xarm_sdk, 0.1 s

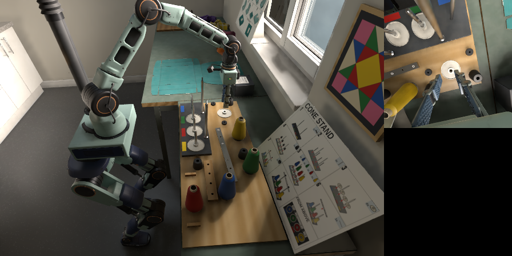R 551 176 97, -2 0 -100, 0 100 0, 40. Base. Camera 352 -696 727, 2 74 -67, 100 -6 -3
arm.set_servo_cartesian([550.8, 176.3, 97.3, -179.8, -0.9, 179.9])
arm.set_gripper_position(245)
base.move(0.0, 0.0, 0.0)

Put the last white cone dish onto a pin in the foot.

arm.set_servo_cartesian([555.2, 184.6, 92.8, -180.1, -0.6, 179.9])
base.move(0.0, 0.1, 0.0)
